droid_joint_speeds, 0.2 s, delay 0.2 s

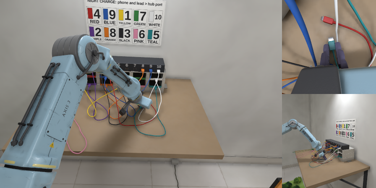R joints -15 56 -19 87 33 11 -17, 747 9 17, 53 -11 -84, -20 -98 0, 15. Torso joints 537. Camera 15 -242 609, 78 27 -56, 36 -93 5

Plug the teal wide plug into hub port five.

[-0.03, -0.09, -0.03, 0.07, -0.02, 0.03, 0.00, 0.92, 0.000]
